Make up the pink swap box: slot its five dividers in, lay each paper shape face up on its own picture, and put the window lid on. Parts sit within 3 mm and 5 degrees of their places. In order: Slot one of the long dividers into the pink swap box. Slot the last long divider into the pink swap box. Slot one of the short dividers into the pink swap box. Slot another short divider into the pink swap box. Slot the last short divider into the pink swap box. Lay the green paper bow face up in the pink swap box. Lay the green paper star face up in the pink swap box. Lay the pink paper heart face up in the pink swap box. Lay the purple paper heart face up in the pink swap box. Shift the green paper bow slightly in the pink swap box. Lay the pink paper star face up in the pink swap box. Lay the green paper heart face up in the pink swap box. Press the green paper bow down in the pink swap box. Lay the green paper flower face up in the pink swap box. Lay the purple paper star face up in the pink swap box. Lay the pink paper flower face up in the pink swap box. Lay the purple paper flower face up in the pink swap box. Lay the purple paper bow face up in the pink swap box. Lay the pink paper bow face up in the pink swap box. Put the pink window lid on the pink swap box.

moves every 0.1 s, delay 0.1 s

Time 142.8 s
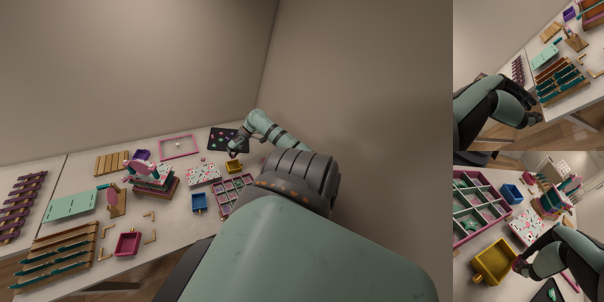C549 R514637363500600501412500452005t513526605i513549605m506538553e577594319 L382609229500600500559500419013t513474605i517448606m503448606e431618177 E441546

R497498473499482500500
R497498473500482500500
R497498473500482500500
R497498473499482500500e500500500
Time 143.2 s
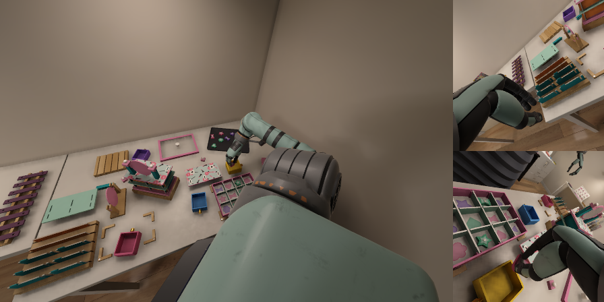C549 R513637352500600501426500432005t513526605i513549605m506538553e579592319 L382609229500600500559500419013t513474605i517448606m503448606e431618177 E441546

R498499473499482500500
R497499473499482500500t500508498i501493498
R497500475500483500500
R498503478500485500500t500509497i501492497
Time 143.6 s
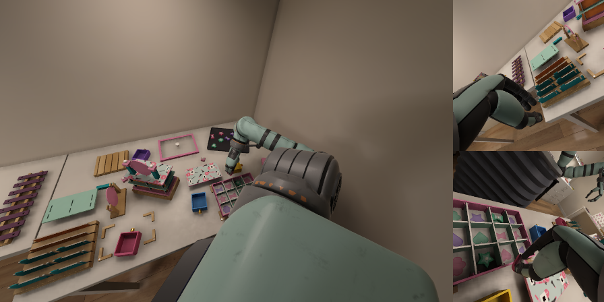C549 R511637341500600500448500415005t513526605i513549605m506538553e579592319 L382609229500600500559500419013t513474605i517448606m503448606e431618177 E441546

R498510482499489500500t500506498i501494498
R499516487499492500500t500504499i501496499m500499501
R500519493500496500500m500499502
R500519497m500499503
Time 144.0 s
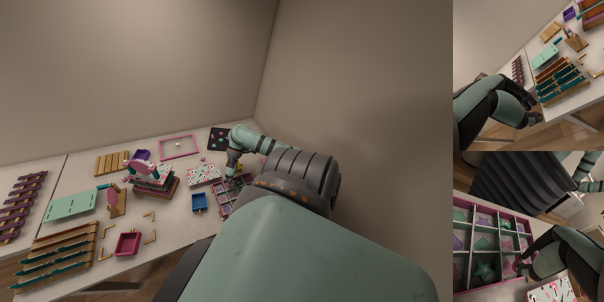C549 R511643334500600499462500408005t513526604i513549606m506538554e577594319 L382609229500600500559500419013t513474605i517448606m503448606e431618177 E441546

R500514498e494512492
R500509499
R500504499
hold
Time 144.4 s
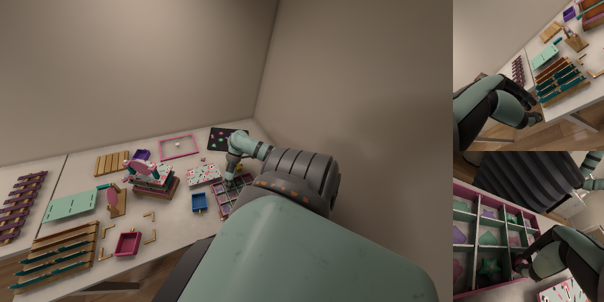C549 R511649334500600499462499408004t513526604i514549606m506537556e575599315 L382609229500600500559500419013t513474605i517448606m503448606e431618177 E441546

hold
hold
R500500499501499500500
R500502499
R500502500
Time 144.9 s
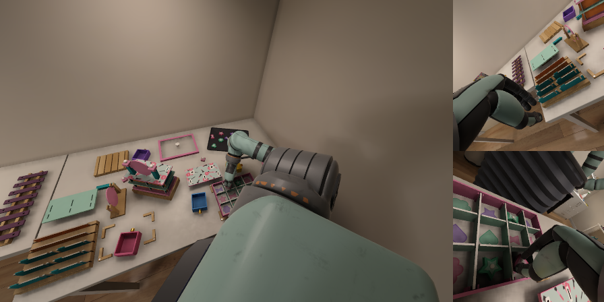C549 R511650334500600500463500407004t513526604i514549606m506537556e575599315 L382609229500600500559500419013t513474605i517448606m503448606e431618177 E441546

R501502500m500500501
Rt500503499i500498499m500500502
R500499498t500501500i499501500
Rt500499500i499503500m500500502
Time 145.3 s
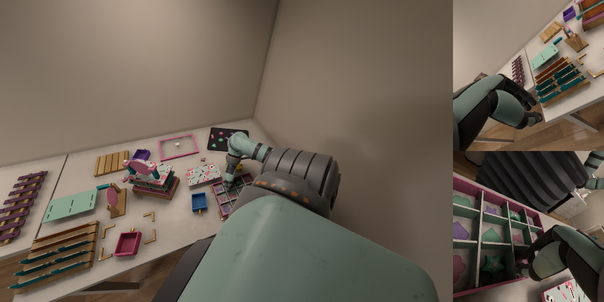C549 R511651334500600500463500407004t513526604i513550606m506537558e574600315 L382609229500600500559500419013t513474605i517448606m503448606e431618177 E441546

Rt500499500i500503500
Ri500503500m500500502
R501497499
R501493499i500501500m500500502
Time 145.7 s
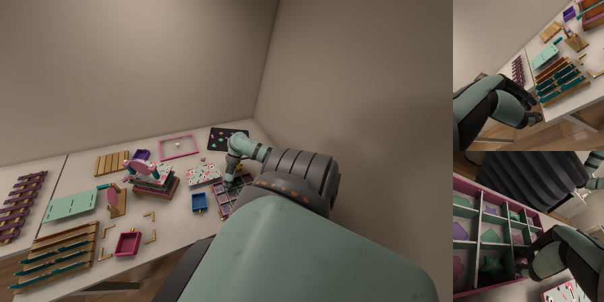C549 R511651334500600500463500407007t513526604i513553606m506537560e574600315 L382609229500600500559500419013t513474605i517448606m503448606e431618177 E441546

R500488499
R500480500m500500502
R501474502500501500500t500498500i500502500
R503473509500505500500e507486508
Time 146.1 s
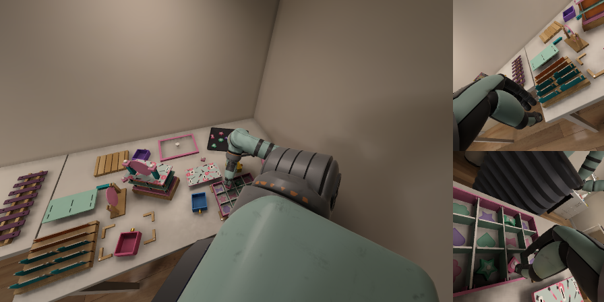C549 R511643334500600501462501407007t513525604i513554606m506537562e577595318 L382609229500600500559500419013t513474605i517448606m503448606e431618177 E441546

R506477517500510500500
R508485526500514500500
R510492532500517500500
R511497534500519500500
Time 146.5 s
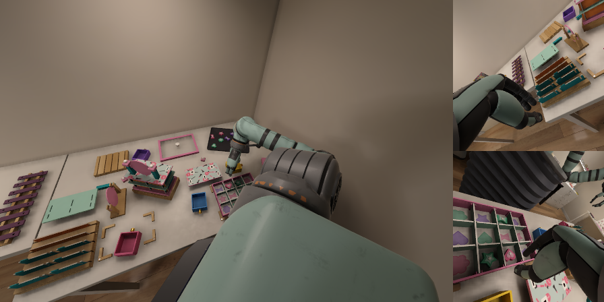C549 R513637344500600500447500415010t513524604i513555606m506537562e579591320 L382609229500600500559500419013t513474605i517448606m503448606e431618177 E441546

R511498535500519500500e498502500
R510498535501519500500
R510499534501519500500
R511499534501519500500
